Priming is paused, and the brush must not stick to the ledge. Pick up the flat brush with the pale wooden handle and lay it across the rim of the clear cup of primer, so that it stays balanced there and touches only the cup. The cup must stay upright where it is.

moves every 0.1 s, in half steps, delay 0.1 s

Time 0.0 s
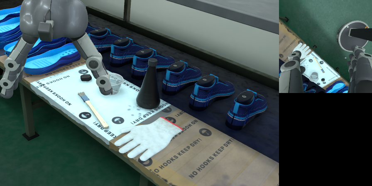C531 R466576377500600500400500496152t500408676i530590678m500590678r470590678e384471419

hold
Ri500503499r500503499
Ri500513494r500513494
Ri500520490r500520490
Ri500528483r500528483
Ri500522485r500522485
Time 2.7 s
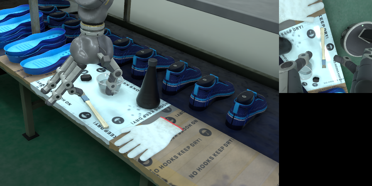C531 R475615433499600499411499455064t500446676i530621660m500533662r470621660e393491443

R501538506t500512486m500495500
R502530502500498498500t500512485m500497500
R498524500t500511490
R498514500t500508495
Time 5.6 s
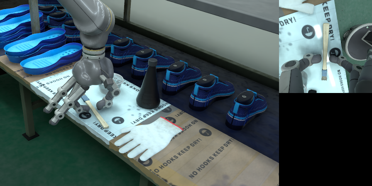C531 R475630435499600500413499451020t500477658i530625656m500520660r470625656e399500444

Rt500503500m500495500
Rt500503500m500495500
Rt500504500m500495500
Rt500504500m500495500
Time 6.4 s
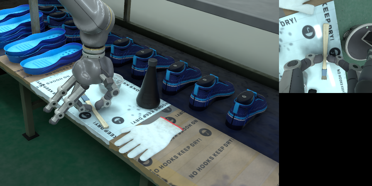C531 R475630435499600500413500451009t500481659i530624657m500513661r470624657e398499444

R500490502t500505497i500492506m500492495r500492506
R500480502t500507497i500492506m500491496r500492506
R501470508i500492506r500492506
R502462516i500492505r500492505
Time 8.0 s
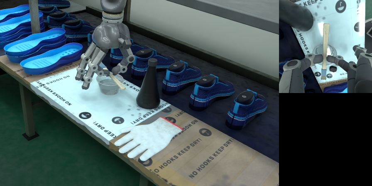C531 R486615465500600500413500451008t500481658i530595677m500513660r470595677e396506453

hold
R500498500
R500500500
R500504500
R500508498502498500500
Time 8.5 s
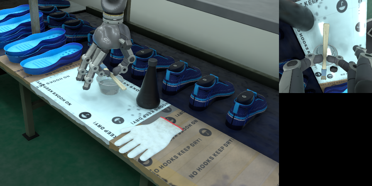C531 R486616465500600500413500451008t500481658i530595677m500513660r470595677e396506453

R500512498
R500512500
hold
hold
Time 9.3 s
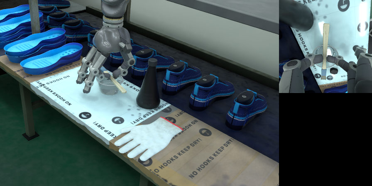C531 R486618465500600501413501451008t500481658i530595677m500513660r470595677e397507453

Rt500499500m500501500
Rt500498500m500502500
Rt500497500m500504500
Rt500494500i500507497m500508500r500507497
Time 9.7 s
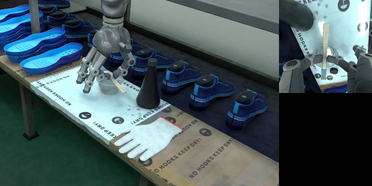C531 R486618465500600501413501451009t500481658i530595677m500513660r470595677e397507453

Rt500494500i500517491m500509500r500517491
Ri500521487r500521487
Ri500518487r500518487
Rt500499500i500511491r500511491
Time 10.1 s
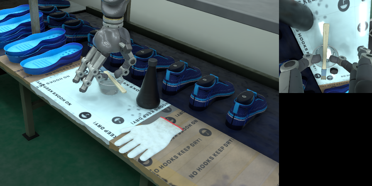C531 R486618465500600501413501451024t500475658i530609669m500522660r470609669e397508453

Ri500509493r500509493
R500490500i500506495r500506495
R500478500i500504497r500504497
R494460497
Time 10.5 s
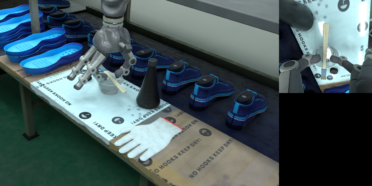C531 R486618465500600501413501451026t500474658i530624658m500523660r470624658e397507453

R487444494i500503497r500503497e485462492
R478434487i500502498r500502498e475448488
R466432481e465440489
R464444483e465448491
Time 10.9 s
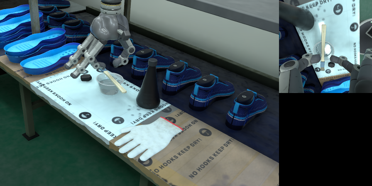C531 R483606463501600501413501451026t500474658i530623658m500523660r470623658e393499451

R471458488e473462492
R483478491498500502500i500503497r500503497
R495492495
hold
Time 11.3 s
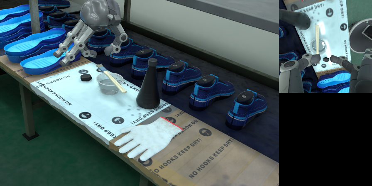C531 R477597460501600501413501451026t500474658i530623659m500523660r470623659e386490450

R500500500
hold
hold
hold
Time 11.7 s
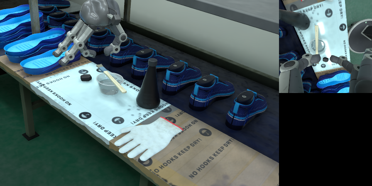C531 R477597460500600500413500451026t500474658i530623659m500523660r470623659e386490450

hold
hold
hold
hold
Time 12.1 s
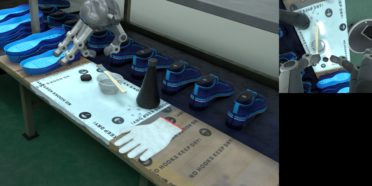C531 R477597460500600500413500451026t500474658i530623659m500523660r470623659e386490450

hold
hold
hold
hold
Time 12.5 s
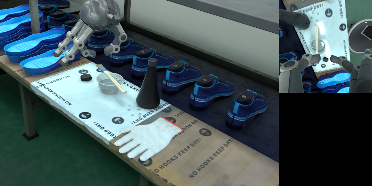C531 R477597460500600500413500451026t500474658i530623659m500523660r470623659e386490450

done
